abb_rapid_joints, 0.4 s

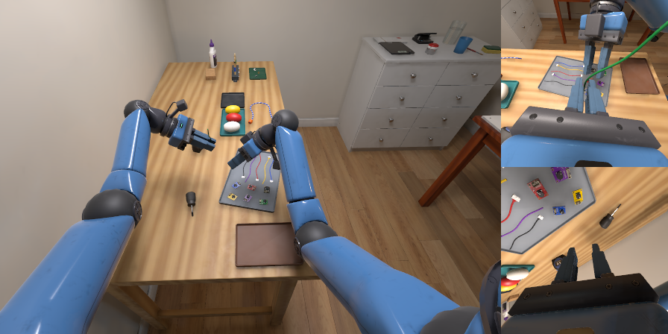R joints -1 40 81 39 -101 -31, 679 -70 148, 21 62 -76, -76 59 27, 30. L joints -2 62 39 58 -100 86, 714 4 205, -10 -83 -55, -96 22 -15, 11. Torso joints 580. Camera 110 -15 707, 69 -13 -72, -18 -98 0
T_ROB_R: MoveAbsJ [-0.9,39.6,81.1,38.8,-101.4,-31.3], vmax, fine, tool0;
T_ROB_R: g_MoveTo 29.7;
T_ROB_L: MoveAbsJ [-2.4,62.0,38.8,57.6,-99.6,86.2], vmax, fine, tool0;
T_ROB_L: g_MoveTo 11.0;
Set_torso [579.8];

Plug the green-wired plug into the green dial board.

T_ROB_R: MoveAbsJ [4.1,34.0,83.4,45.8,-103.1,9.3], vmax, fine, tool0;
T_ROB_L: MoveAbsJ [-2.6,61.6,39.2,57.6,-99.6,86.6], vmax, fine, tool0;
T_ROB_L: g_MoveTo 6.7;
